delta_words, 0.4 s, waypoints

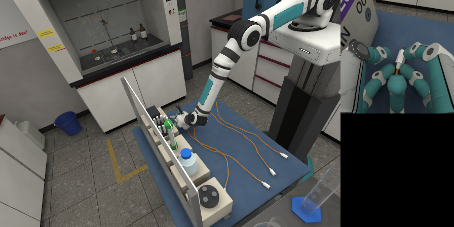R -93 759 780, -51 60 62, 76 65 0, 25, tips 0 -28 146, 27 -9 147, 7 10 146, 12 -17 93, -11 -4 147. Base. Camera 775, -12 66 75, 98 18 0

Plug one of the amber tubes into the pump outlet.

R right 0 close 3t500500500i500500500m497496499r500500500l505502498 B500500500
